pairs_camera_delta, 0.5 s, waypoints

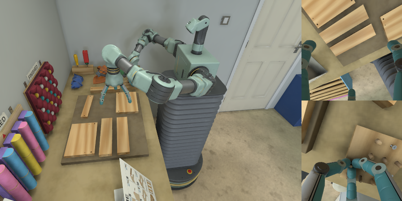R -151 -139 1523, -6 78 62, -16 -62 77, 3, tips 0 -11 146, 8 4 146, -8 4 146. L -185 -21 926, -6 78 63, -16 -63 76, 142, tips 0 82 147, 71 -41 147, -71 -41 147. Base. Camera 900, 6 -78 -63

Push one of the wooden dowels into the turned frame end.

R: position x=+2 y=-14 z=-12 grip=-3 thumb thumb_x=+0 thumb_y=+10 thumb_z=-5 index index_x=-13 index_y=-7 index_z=-9 middle middle_x=+13 middle_y=-7 middle_z=-9 | L: position x=+0 y=+0 z=+0 | base forward=+0 left=+0 turn_left=+0.0
